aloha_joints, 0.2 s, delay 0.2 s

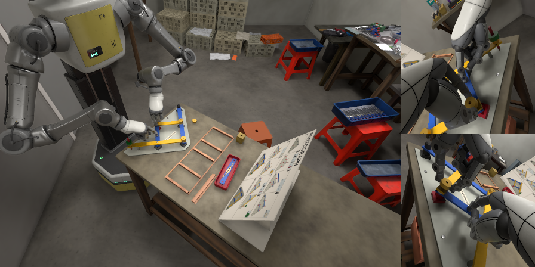R joints 11 44 -49 134 23 -64 24, 441 -127 39, 3 4 -100, 71 70 5, 0, tips 27 86 101, 31 119 131, 6 44 70, -11 41 63. L joints 33 32 -71 131 15 -78 47, 425 -13 65, 0 0 -100, -70 71 0, 9, tips 16 -34 134, 17 -68 136, 7 -49 67, -11 -47 60. Torso joints 722. Base. Camera 1032 -496 822, -37 55 -75, 81 58 3
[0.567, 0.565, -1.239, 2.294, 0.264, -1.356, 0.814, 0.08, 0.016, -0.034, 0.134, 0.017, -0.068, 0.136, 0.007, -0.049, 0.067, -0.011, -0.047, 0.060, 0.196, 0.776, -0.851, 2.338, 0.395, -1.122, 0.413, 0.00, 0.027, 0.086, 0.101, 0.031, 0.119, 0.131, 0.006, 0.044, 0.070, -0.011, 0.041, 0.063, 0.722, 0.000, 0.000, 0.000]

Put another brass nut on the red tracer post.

[0.566, 0.564, -1.239, 2.289, 0.264, -1.350, 0.812, 0.10, 0.016, -0.032, 0.134, 0.017, -0.069, 0.135, 0.007, -0.049, 0.067, -0.011, -0.047, 0.060, 0.216, 0.769, -0.870, 2.323, 0.405, -1.167, 0.416, 0.00, 0.028, 0.085, 0.102, 0.030, 0.108, 0.135, 0.006, 0.044, 0.069, -0.011, 0.040, 0.064, 0.722, 0.000, 0.000, 0.000]
